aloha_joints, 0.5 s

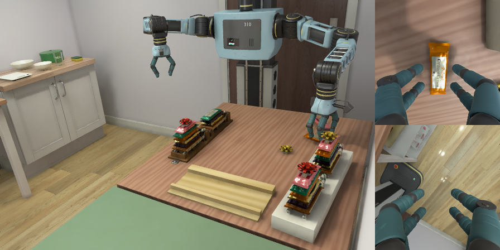R joints 103 68 -93 117 -81 96 -79, 418 -270 171, 0 0 -100, 61 -79 0, 44, tips 19 -30 131, 19 31 132, -19 29 131, -19 -29 131. L joints 72 63 -77 69 -96 84 -14, 520 462 32, 0 0 -100, 94 -35 0, 48, tips 18 32 130, 19 -32 131, -19 -32 131, -19 32 131. Torso joints 642. Base. Camera 1586 605 544, -76 -50 -41, -52 85 -8
[1.258, 1.095, -1.352, 1.212, -1.679, 1.462, -0.246, 0.43, 0.018, 0.032, 0.130, 0.019, -0.032, 0.131, -0.019, -0.032, 0.131, -0.019, 0.032, 0.131, 1.801, 1.189, -1.629, 2.033, -1.421, 1.669, -1.380, 0.40, 0.019, -0.030, 0.131, 0.019, 0.031, 0.132, -0.019, 0.029, 0.131, -0.019, -0.029, 0.131, 0.642, 0.000, 0.000, 0.000]

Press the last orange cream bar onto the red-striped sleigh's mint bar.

[1.230, 1.070, -1.361, 1.180, -1.683, 1.426, -0.260, 0.35, 0.018, 0.028, 0.130, 0.019, -0.027, 0.131, -0.019, -0.027, 0.131, -0.019, 0.027, 0.131, 1.801, 1.189, -1.630, 2.033, -1.421, 1.669, -1.380, 0.39, 0.019, -0.030, 0.131, 0.019, 0.030, 0.131, -0.019, 0.030, 0.131, -0.019, -0.029, 0.131, 0.641, 0.000, 0.000, 0.000]
